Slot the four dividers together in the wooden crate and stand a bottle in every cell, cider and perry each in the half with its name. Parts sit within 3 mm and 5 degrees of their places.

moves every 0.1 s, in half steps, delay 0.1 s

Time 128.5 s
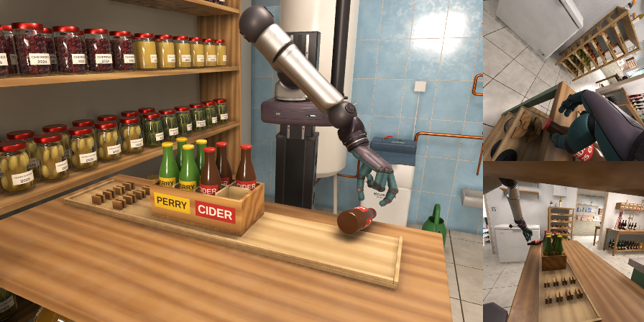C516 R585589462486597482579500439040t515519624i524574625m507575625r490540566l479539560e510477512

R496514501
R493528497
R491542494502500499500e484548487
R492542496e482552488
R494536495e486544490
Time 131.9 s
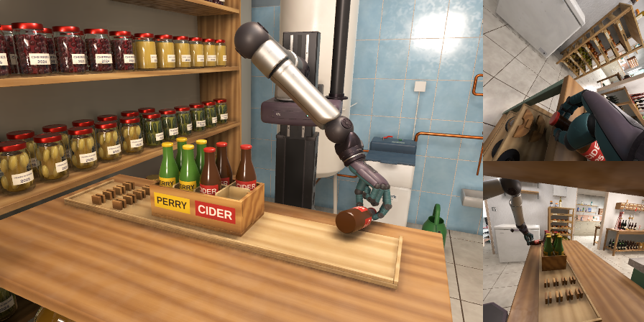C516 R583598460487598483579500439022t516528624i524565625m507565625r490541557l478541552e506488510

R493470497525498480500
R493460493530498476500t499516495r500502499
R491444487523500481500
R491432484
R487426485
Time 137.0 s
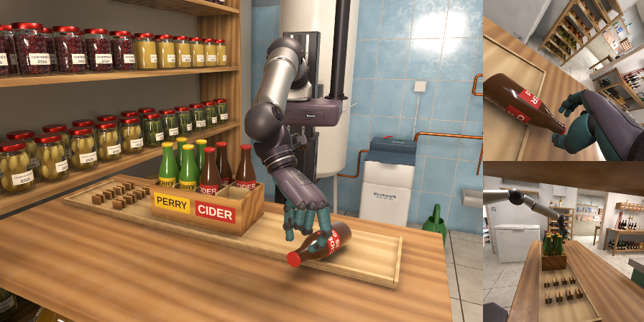C516 R528584396490599490571500430040t515519625i524574625m506574625r490540566l478539560e529500499

R496532501
R496524501
hold
hold
hold
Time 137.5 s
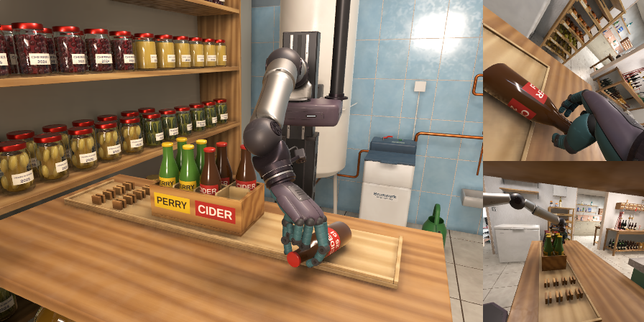C516 R527589395490599489571500430040t515519625i524574625m506574625r490540566l478539560e528505498

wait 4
R499498506
hold
hold
hold
Rt500508500i500495500m500495500
R500498503
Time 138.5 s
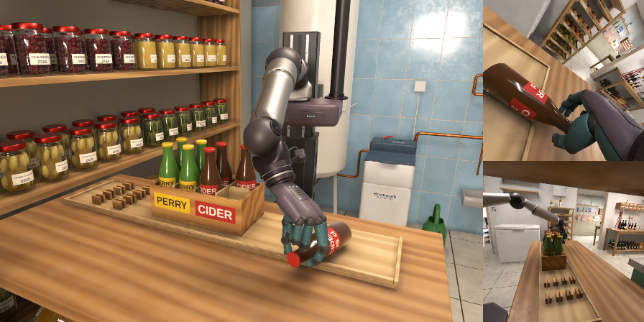C516 R527589396490599489571500430038t515520625i524574625m506573625r490540566l478539560e528505498

Ri500495500m500495500
Rt500506500i500495500m500495500
Rt500505500i500495500m500495500
Rt500501500i500495500m500495500
Rt500502499i500499500m500499500
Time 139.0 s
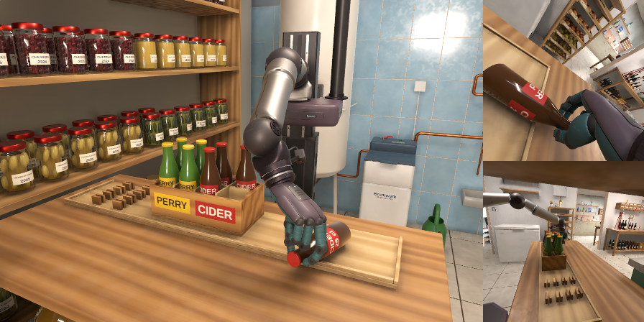C516 R527589396490599489571500430024t515527625i524566626m506567626r490540566l478539560e528505498

Rt501510497i499497499m500496498r500500499l500500499
Rt502519494i499494498m500494497r500500497l501500497
Rt502523493i499491497m499491496
Rt502521493r500500497l501501497
Rm499490496r500500497l501501497
hold
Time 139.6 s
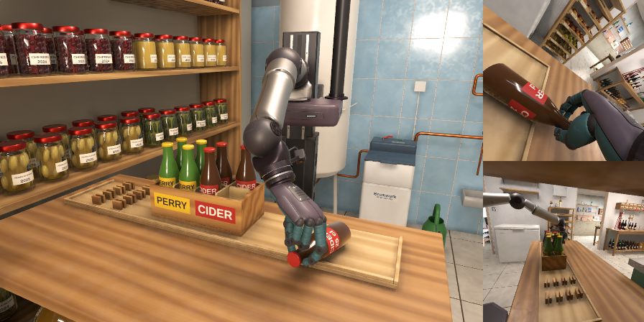C516 R527589396490599489571500430021t515530624i524566625m506566625r490540562l479539556e528505498

Rr500500497l500500498
Rr500501497l500500498
hold
Rt502520494r500501497l500501498
hold
hold
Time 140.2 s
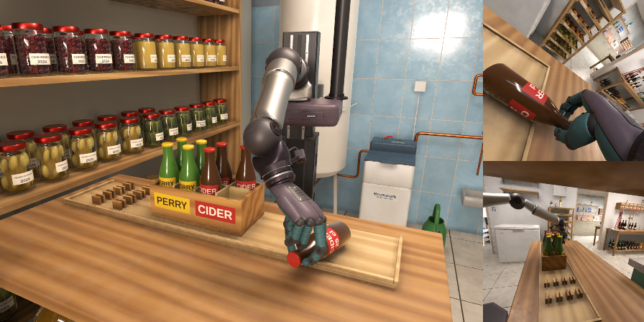C516 R527589396490599489571500430021t515530624i524566625m506566625r490541557l479541552e528505498

R502484506495500506500r499501499l500501499
R507470510486500512500
R514452517478500521500e525390514
R519444523473500524500e522382524
R522442528471500528500
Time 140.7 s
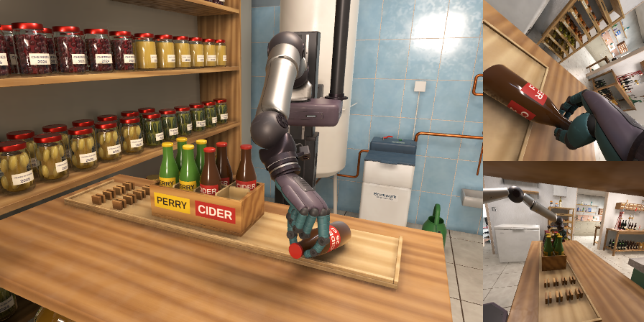C516 R529583397480596479571499430021t514530624i524566625m506566625r490542556l478542551e531489500

R525444532471500528500
R527446535471500528500
R528450536471500528500
R531456540471500528500
R532458541472500530500
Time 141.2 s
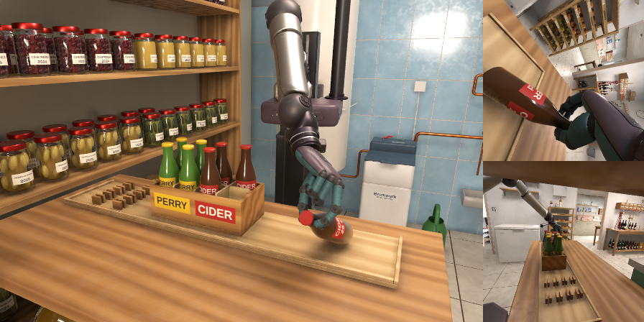C516 R534572403461582459572499430021t514529624i524566625m506566625r490542556l478542551e525471509

R536460543470500531500
R540460543469500529500
R543464543468500528500
R541468544468500528500
R541472544469500529500e502504496
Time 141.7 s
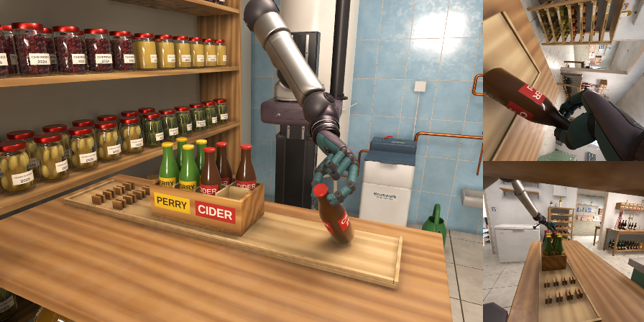C516 R542563411445560443572499430021t515529624i524566625m506566625r490542556l478542551e513471514

R542478546469500529500e512506489
R543482548471500528500e523510484
R543486550470500526500
R543490550470502526500
R543494550468502528500
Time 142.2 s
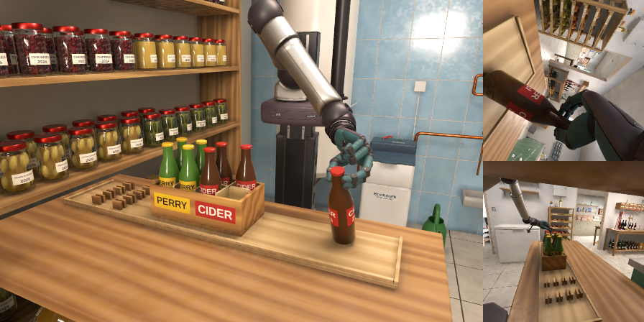C516 R551559421435533432572499431021t516529624i524566625m506566625r490542556l478542551e518473511

R543500548469500529500
R540504546472500527500e547540467
R532504539476500522500
R524502530482502515500
R513500518490502510500
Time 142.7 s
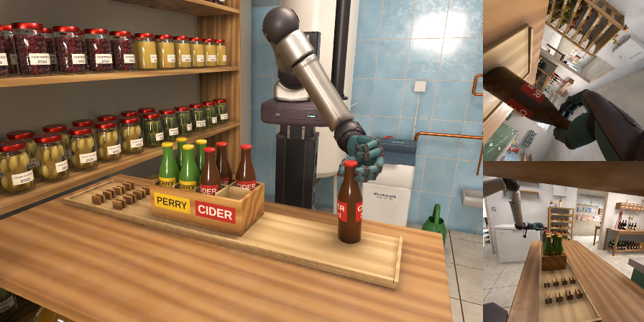C516 R559559429431507428572499431021t516529624i524566625m506566625r490542556l478542551e527480505

Rt499520493i498490497m500492497r500501499
R500496503498500501500
R497496502
hold
R500498503
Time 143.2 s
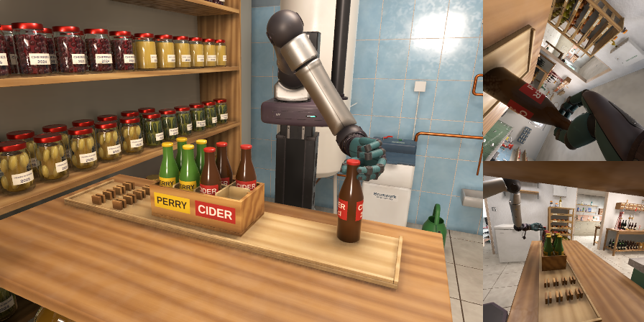C516 R560559430431504428572499431021t516530624i523566625m507566625r490543556l478542551e529481504

R505500504500500503500
R510500503500500507500
R508500504
hold
R500498503498500501500
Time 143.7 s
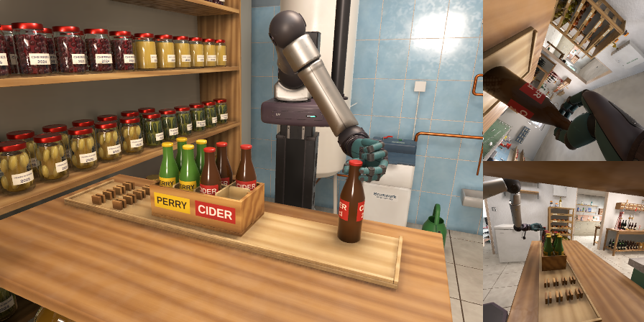C516 R561560430431502428572501431021t516530624i523566625m507566625r490543556l478542551e531481503

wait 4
R500498503t499510498i500495499m500495499
Rt501500500i500499500m500499500
Rt500498500i500502500m500502500
Rt500496500i500504500m500504500
Rt499491500i500509500m500509500r500499502l500499501
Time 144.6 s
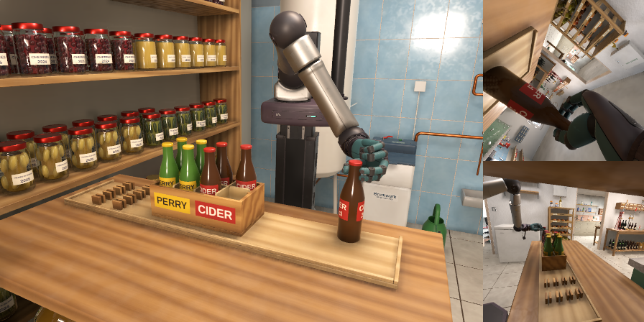C516 R561560430431501428572501431025t516527625i523567625m507567625r490543556l478542551e531482503

Rt499491499i500507500m500507500r501497503l500499504
Ri500504500m500504500r500498506l500499503
Rt500498500r500499504l501499505
Rr500500503
Rt500501500r500500502l500500503
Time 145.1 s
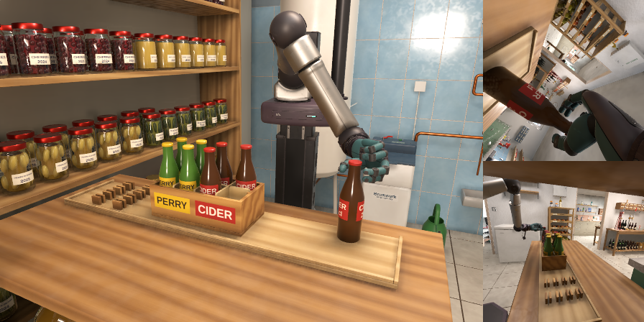C516 R561560430431501428572501431041t515518624i523574625m507574625r490540561l478540556e531482503

R502496506502498499500t500501500r500500502l500500502
R505494511507494495500r500500502l500500502
R511488519512486489500r500500502
R514482527518480485500r500500502
R516476533523478481500r500500502l501499501
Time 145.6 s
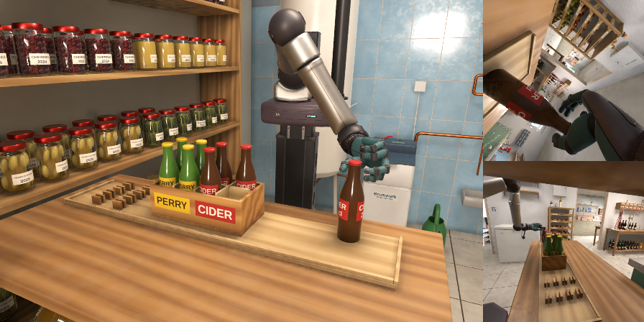C516 R563559432434507425575501434040t515519624i523574625m507574625r490540564l478540559e528477506

R513472532528476478500e450432550
R510470527533478477500e447432557
R503470518534480479500
R500472510534482479500
R496472505534484479500
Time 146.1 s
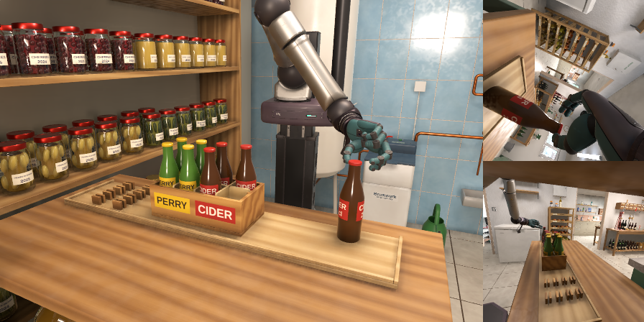C516 R566555437450534420585502448040t515519624i523574625m507574625r490540566l479539560e518462518

R494474502537488479500
R493478497538490481500
R493482493538494481500
R494484492536496482500
R491484491535500480500
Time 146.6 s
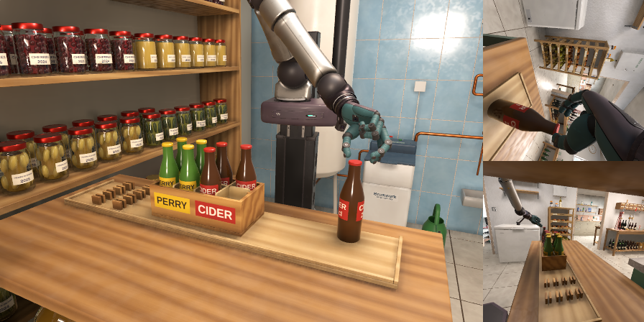C516 R565551436464561430589501455040t515519624i523574625m507574625r490540566l479539560e516453528

R494486492536502482500
R493486490538506481500
R496486488535508480500
R496486488535510480500
R495488489535512480500
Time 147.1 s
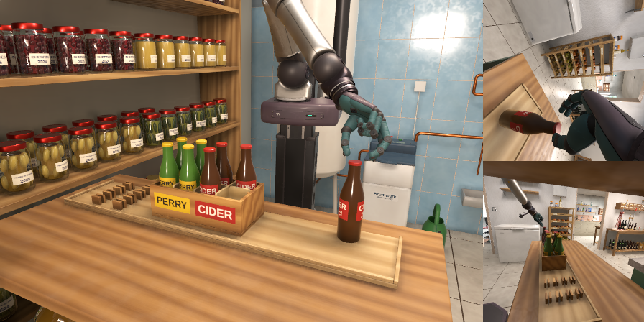C516 R565550434472582450588501453040t515519624i523574625m507574625r490540566l479539560e526446530

R494488487534514479500
R494490487534516479500e556500485
R491490487534516479500e545508480
R491492487533518477500e534514476
R489494488533518477500
